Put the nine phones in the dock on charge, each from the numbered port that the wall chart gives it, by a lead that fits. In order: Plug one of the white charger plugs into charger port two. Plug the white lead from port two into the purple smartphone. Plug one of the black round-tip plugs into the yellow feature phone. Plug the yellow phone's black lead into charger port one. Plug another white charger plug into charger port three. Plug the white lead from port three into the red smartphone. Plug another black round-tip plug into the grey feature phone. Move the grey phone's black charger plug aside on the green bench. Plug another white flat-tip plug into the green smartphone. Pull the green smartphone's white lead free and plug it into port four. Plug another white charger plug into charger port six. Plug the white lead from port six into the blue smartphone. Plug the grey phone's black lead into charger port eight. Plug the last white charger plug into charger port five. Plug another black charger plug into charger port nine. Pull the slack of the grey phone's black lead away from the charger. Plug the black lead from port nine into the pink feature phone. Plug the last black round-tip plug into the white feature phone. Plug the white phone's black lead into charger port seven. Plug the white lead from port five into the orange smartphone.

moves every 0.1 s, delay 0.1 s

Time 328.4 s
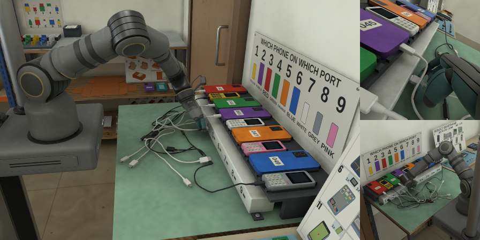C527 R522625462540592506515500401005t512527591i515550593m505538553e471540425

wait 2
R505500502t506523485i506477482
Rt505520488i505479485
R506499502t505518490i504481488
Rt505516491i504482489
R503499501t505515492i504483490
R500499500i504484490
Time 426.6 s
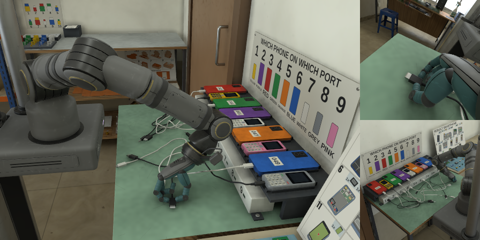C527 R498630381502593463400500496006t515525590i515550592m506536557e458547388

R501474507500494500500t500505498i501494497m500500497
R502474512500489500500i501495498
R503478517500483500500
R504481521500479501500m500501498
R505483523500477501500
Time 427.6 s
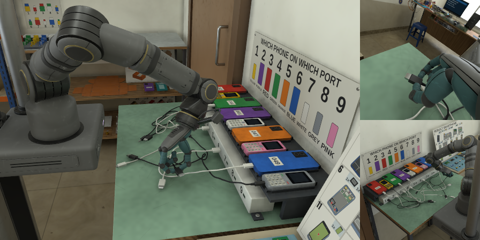C527 R500615394519593467413500451006t515525590i515550592m506537553e453533394

R502499512500476500500
R502500512500476500500i501494497
R502500512500476500500t500506498
R501500512500476500500t500505498
R501499512500476500500i501495497e490491501
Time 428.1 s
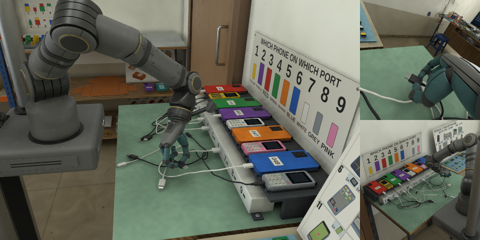C527 R501615399529593475435500424006t515525590i515550592m506537553e450528395

R501499512500475500500e489491500
R501500512500475500500
R502500512500475500500
R502500512500476500500
R502500512500476500500
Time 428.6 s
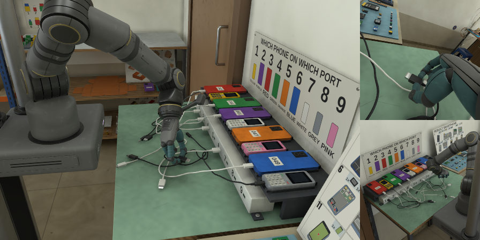C527 R502615404535593486465500406006t515525590i515550592m506537553e446525396

R502499511500478500500
R501499510500480500500
R501499507500487500500e492496498
hold
R501500501501497500500
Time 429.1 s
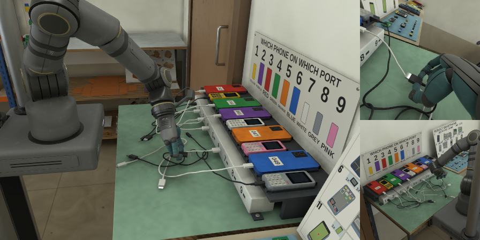C527 R503615409538593496491499400006t515525590i515550592m506537553e442522396

hold
hold
hold
R513499501500496500500
R526498503500492500500
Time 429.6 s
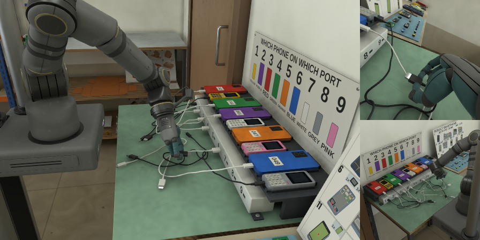C527 R503615409538593498493500400006t515525590i515550592m506537553e441522395

R538497504500488500500
R544497505500486500500
R545499505500485500500i501494497e516514496
R543503505500485500500t501507498i501493497e517517495
R534512502500489500500t501508497i501492496
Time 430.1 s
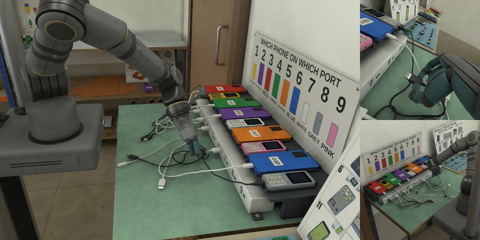C527 R518614411537593504510500401006t515525590i515550592m506537553e447527395

R523521499500493499500t501509496i502491495
R512526494t501510496i502490495
R506525489499499499500t501512495i502489494
R502518482t500510496i501490495
R501510478499501499500t500507497i501493496
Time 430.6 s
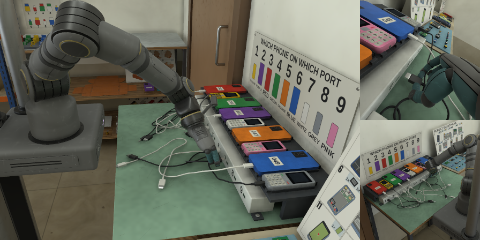C527 R526622409537593506518500402005t515526591i516550592m506537553e453533393

R500505475499501500500t500506498i500494497
R501502473498502500500e494502492
R501501473e493502491
R501501475
R500501482499501499500
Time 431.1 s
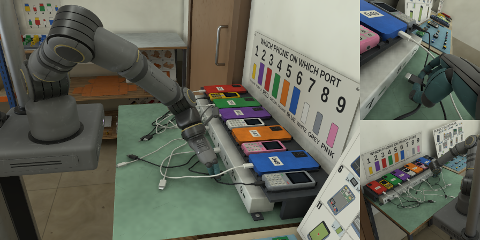C527 R526624399537593504516498401006t515525591i515550592m506537553e450534390

R500501490
R500500496
hold
hold
hold
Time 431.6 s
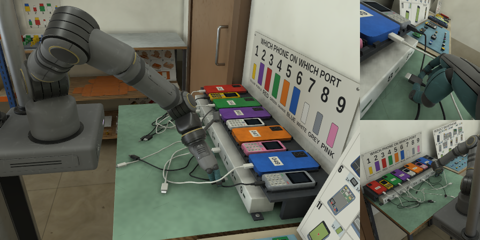C527 R526625396538593503516497401006t515525591i515550592m506537553e450534389

R507500501
R513500502499500501500
R515500502
R513500502
R510499502
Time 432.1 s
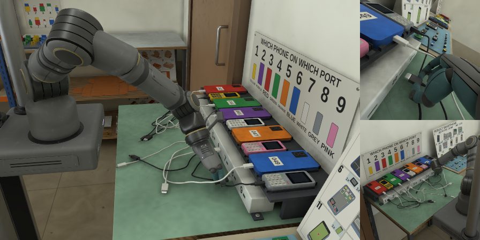C527 R530625396537593502515496401006t515525591i515550592m506537553e452536390

R508499502
hold
hold
Rt501508497i501492496
Rt502509496i502491495
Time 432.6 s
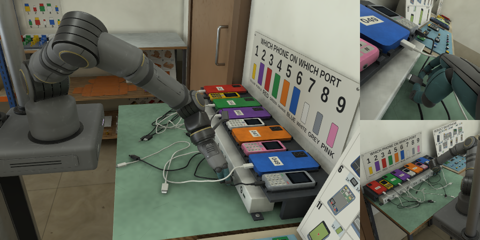C527 R532625396537593502515496401006t514526591i515550592m506537553e453536391

Rt502510496i502490495
Rt502511495i502489494
Rt502512495i502488494
hold
Rt503518491i504483489
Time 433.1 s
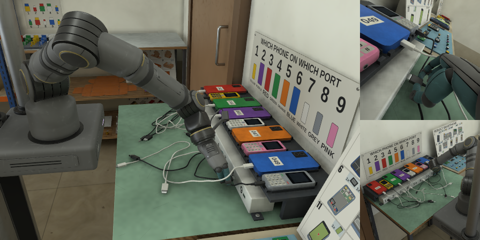C527 R532625396537593502515496401005t514526591i515550592m506537553e453536391

R503501501t504524485i505478483
R504501502
R505501502
R507501503t504524484i505477482
R508501504
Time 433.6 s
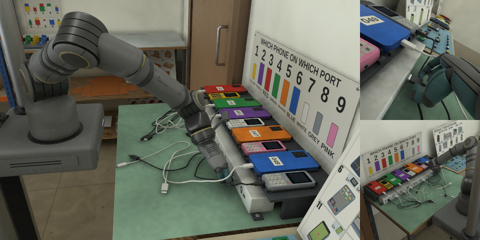C527 R532625396537593502515496401005t514526591i515550592m506537553e454537391

R508500504
R509500504
R509500504
R509500504
R509500504t507524485i506475480
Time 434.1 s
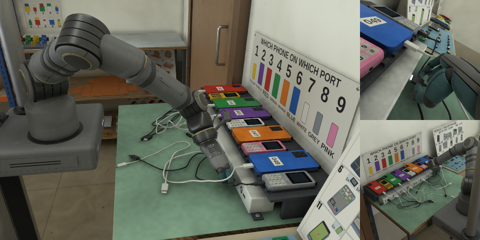C527 R534625397537593502515496401004t511527590i515551593m506537553e455538391

hold
hold
R506499503
hold
hold
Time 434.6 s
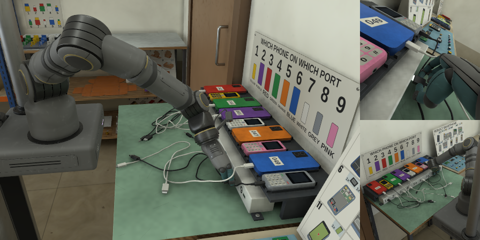C527 R534625397537593502515496401003t510528589i515550593m506537553e455538391

R503500502t507520489i505478484
R501500500t507519490i505479485
Rt506513494i503485490m500500502
R501500500t505502500i501497496m500499506
Rt504495501i499506498m500499507
Rt504493501i499507498
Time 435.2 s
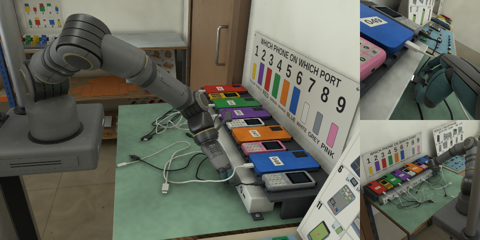C527 R534625397537593502515496401004t512527590i515551592m506537557e455537391

Rt503493501i499507500m499500504
Rt501497500i499505500
hold
Rt499501500m500500501
R497500499
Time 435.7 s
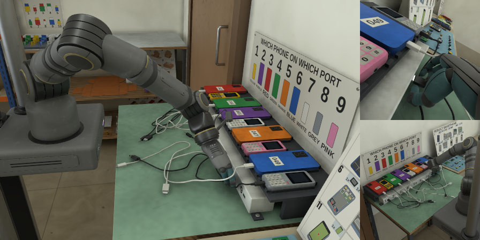C527 R535625397537593502516496401015t515521591i514559591m505536562e455537391

R493500498501499500500
R490500497502498500500
R488501497503498500500t500502500i500498501e489496492
R489501497t500504500i500496501e489497492
R490501497502499500500i500495500
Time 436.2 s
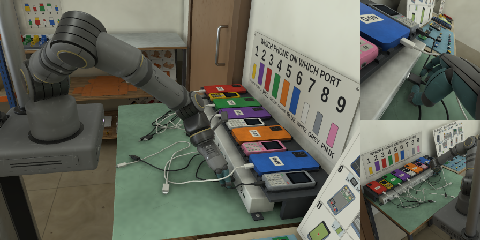C527 R531625396537593505517498402011t514523591i514558592m505536562e452536389

Ri501494500
R496500499501499500500i501494500
Rt501501500i501495500
Rt500502500i500494500
R500499502t500503500i500495500
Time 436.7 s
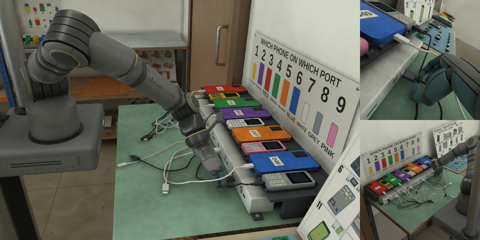C527 R529626396537593506518500402004t515526591i515550592m505536562e450535388

R501499503i501494500
R502499503t500503500i501494499
R503499502t500504499i500500499
R504499502t500504499
R505499502t500500499i500498499
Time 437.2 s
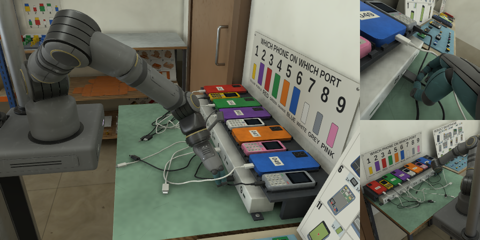C527 R530625396537593507518500402000t514531590i516546592m505536562e451535389

R507499501t501503498i501493497m500500499
R509499500t501507496i502489495m500500497
R510499501t502510495i503488493
R509500502m500500497
R509499503m500500497
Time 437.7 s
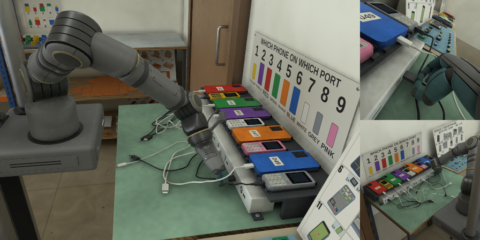C527 R531625396537593506518500402000t514531590i516543591m505536559e451536389

R508499503t501510495i502489494
R505499502t502510495m500500497
R501499502
R499500501
R498500501t501511494i502489493m500500498
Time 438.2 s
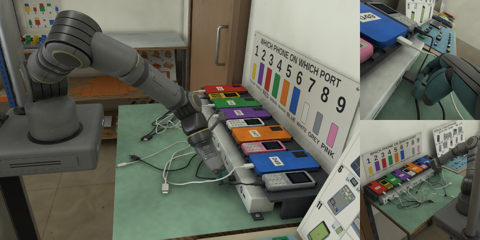C527 R530625396537593506518500402000t515531590i516543592m505536555e451536389

hold
hold
Rm500501499
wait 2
Rt501510495i502490494
Rt501504498i501498497m500500504
Rt500497500i499507500m500499507
Rt500495500i499510500m500499505
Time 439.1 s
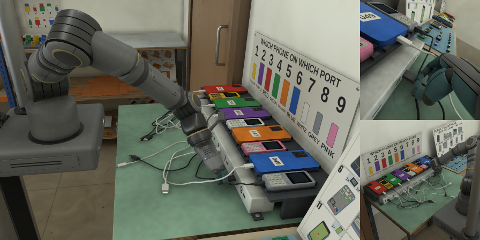C527 R530625396537593507518500402000t515531590i516544591m505537555e451535389

R499500500t500494500i499509500m500500505
Ri499505500m500500504
Rt500499500
hold
hold
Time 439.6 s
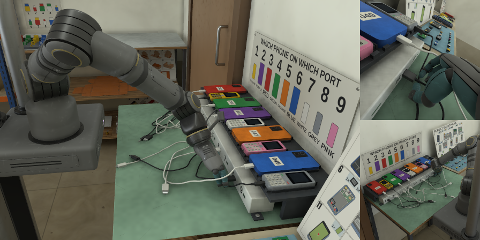C527 R530625396537593507518500402007t515526590i515554591m505536562e451535389

hold
R499495501
R496488503
R493481510
R489478518i500499500
R486477524500502501500e492484508
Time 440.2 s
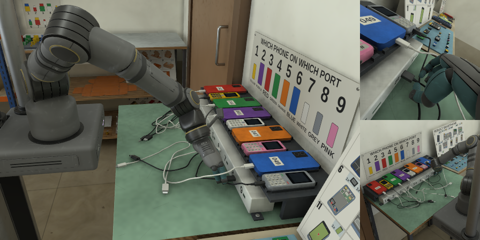C527 R528621398537593507518500402006t515526590i515554591m505536563e448531391

R482478526500505501500
R480481522500510500500
R479486514500517500500
R479490506500521500500t499494500i499506500
R478492502500524501500
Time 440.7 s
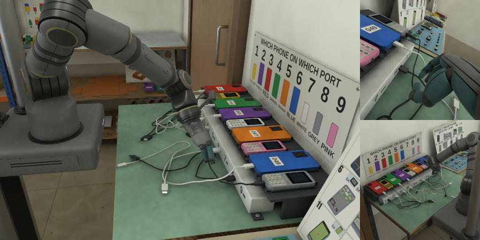C527 R521614406538593502506500400006t515526590i515553591m505536563e447526395

R478493500500525501500
R478493500500526500500
R478494499500526500500e505502504
R479495499500526500500
R481498498500526501500
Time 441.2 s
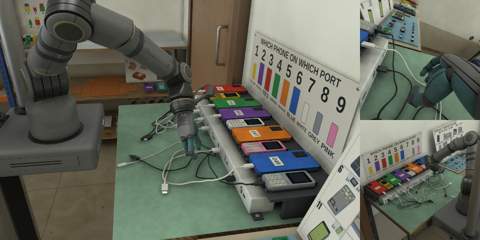C527 R512611406536592489471500404015t514520590i514559591m505536563e448525397

R483500497500526501500
R485503496500525501500
R486505496500525500500
R487506495500525500500
R487506495500526500500
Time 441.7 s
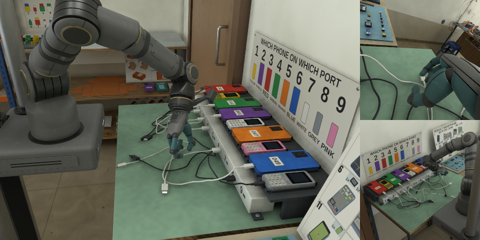C527 R505611404530593477439500421015t514520590i514559591m505536563e452528398

R488506495500526501500e509512496
R488505495500526501500e508512495
R488506495500525501500
R487506495500525500500
R487506495500525500500
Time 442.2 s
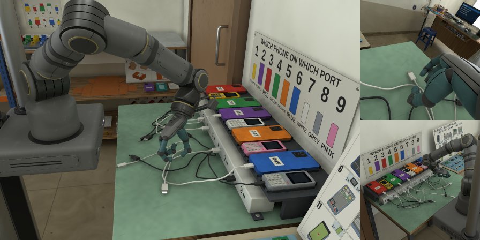C527 R499614402519593468414500448015t514520590i514559591m505536563e455532397

R487506494500526500500
R488505494500525500500
R489505495500523500500
R492504496500518500500
R495502498
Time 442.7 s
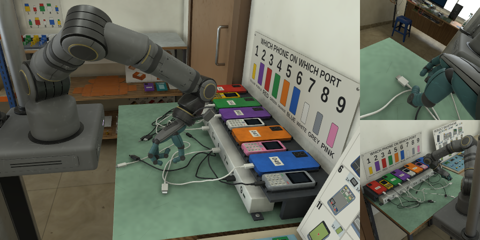C527 R493616400508593463402500481015t514520590i514559591m505536563e455534395

hold
hold
hold
R500509488500502500500
R501519476500504500500e501513489
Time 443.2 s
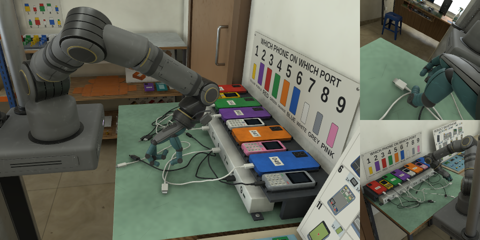C527 R493617399505593463401500487015t514520590i514559591m505536563e455535394

R501526468500505500500e501518486
R501527468500504500500e502520486
R500524478500503500500
R500520488
R499515501
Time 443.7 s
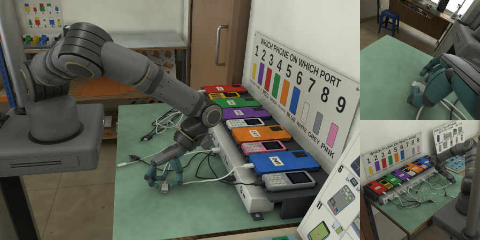C527 R493627388502593463400500493015t514520590i514559591m505536563e456542389

R499509509
R499505514
R499502516
hold
R500500507
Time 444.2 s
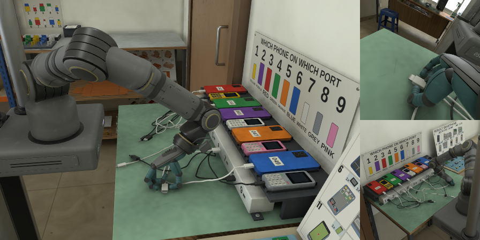C527 R492630393503593463400500493015t514520590i514559591m505536563e458543390

hold
Rt500502501i500498501
Rt501504501i501496501
Ri501495500
R500501500t500504500i500495500
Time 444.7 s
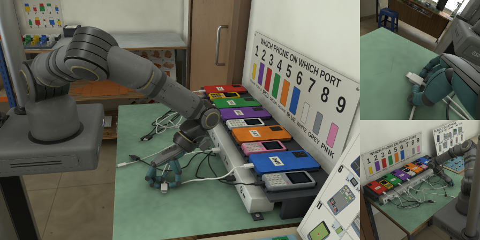C527 R492630393503593463400500493010t515523591i515555592m505536563e458543391

Ri500495500
Ri501495500
Rt500502500i501495500
Rt499500499i500498499
Rt500503499i500496498m500500498
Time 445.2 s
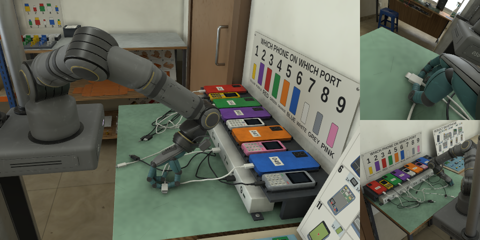C527 R492630393503593463400500493006t515525591i515550592m505536563e458543391

Rt500504499m500500497
Rt500504499
Rm500500497
hold
hold
R501496494t500507498i501493497m500500497
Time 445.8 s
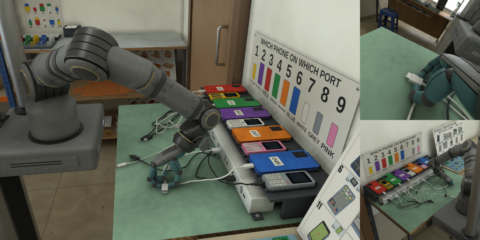C527 R492630393503593463400500493005t515525590i515550592m505536558e458543391

R501493487500499500500t501511496i502489495
R503492477499498500500t501510496i502490495
R504494470499497500500t501507497i502493496m500500498
R505496465500496500500t500506498i501494497m500500498
R505498462500496500500
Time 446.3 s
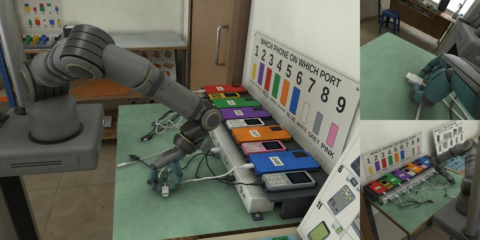C527 R493628386504593463400500491005t515526590i516550592m505536555e456542389

R506499461500496500500m500501499
R506499461500496500500m500501499
R506499460500496500500
R506499461500496500500e495507491
R505499462499496500500
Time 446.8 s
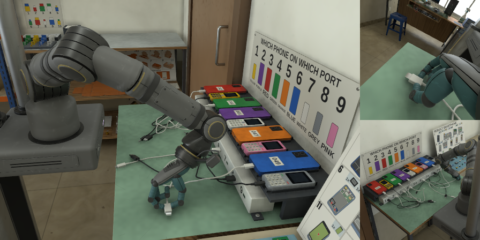C527 R496627370505593463401500485005t514526591i515550592m505537553e454543386

R504500464499497500500
R503499475
R502500486
R501500495500499500500
hold
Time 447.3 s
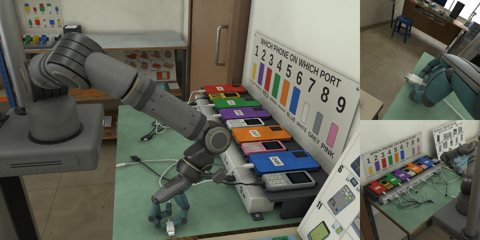C527 R497627359506593463402500482005t514526591i515550592m505537553e453545384

hold
hold
R502489505500495500500
R504478509500490500500
R506469515500484500500
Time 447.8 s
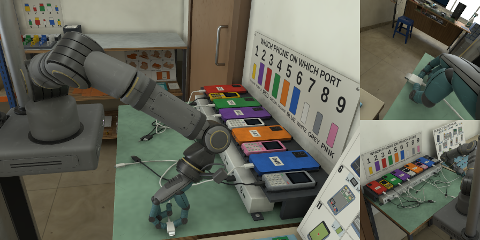C527 R498625360508593464403500477005t514526591i515550592m505537553e452542385

R507467519500480500500i501493496
R507473523500478500500
R507479525500476500500t501508497i502492496
R506486527500476500500t501509496i502491495
R506489527500476500500t501510495i502490494e489482508
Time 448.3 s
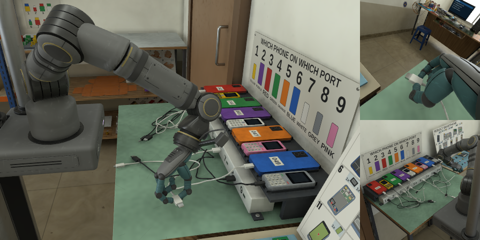C527 R501614369519593468414500449005t514526591i516550592m505537553e447531389

R505490527500476500500t502511495i502489494
R506490527500476500500t502512494i502488493
R506490527500475500500
R506490527501475501500
R505491527500475501500
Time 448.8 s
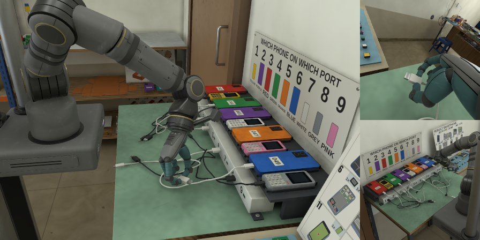C527 R503610380529593476437500422005t515526590i520549592m505537553e443524393

R505492528500476501500
R504495530500476500500e489488508
R503497533501476500500t502511495e490490507
R502501537501475500500t502510496i498490494
R500504539501475500500t502509496
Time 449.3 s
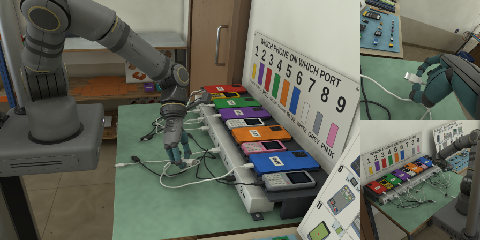C527 R505608392535593486464500407005t515526590i520549592m505537553e439520396

R500506541500475500500t502510496
R500507541500476500500t502509496
R500507541500476500500t502508497i498492495e501497506
R499507541501476500500t502506497i498493496e501498504
R499506537501478500500t502506498e502499503
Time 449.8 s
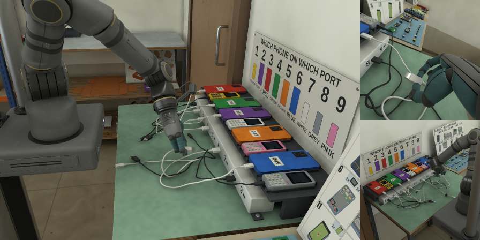C527 R505611411537593500501500400005t516526591i516549592m505537553e438517400

R499505532501481500500i501494497e502499503
R500503521500488500500
hold
hold
R501500501501499500500
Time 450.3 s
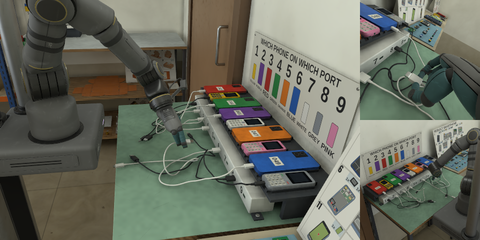C527 R504612419537593506518500402005t516525591i516549592m505537553e439517401

hold
hold
R500500499500500500500
R502502506
R504505518
R507509532
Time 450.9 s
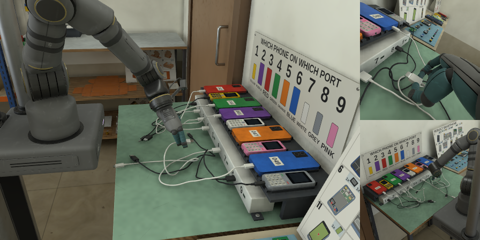C527 R505613420537593507518500402005t516525591i516549592m505537553e441518401

R508512542
R510514546e541523515
R512516545t499506497e541526517
R515517537
R519517528
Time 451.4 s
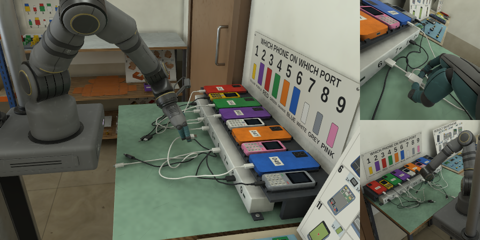C527 R509618437537593507518500402005t516525591i516549592m505537553e456526407

R521517519
R522516512
R519513508501500500500t501506498
R512508504t501507498i501493497
Rt501506498i501494497
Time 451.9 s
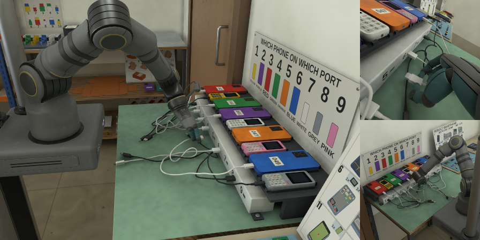C527 R517624444536593507518500402006t515525590i516549592m505537553e464534411

hold
hold
hold
R507500501500501499500
R513500502501501498500
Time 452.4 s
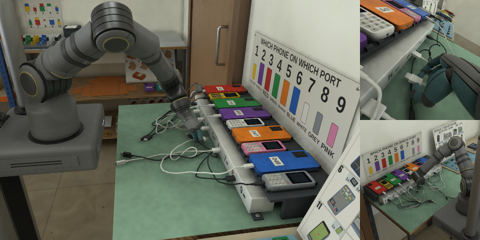C527 R518625444537593507518501402005t515526591i516549592m505537553e465534412

R515500502501501498500
R513500501501501498500
R510500501
R508500501
hold
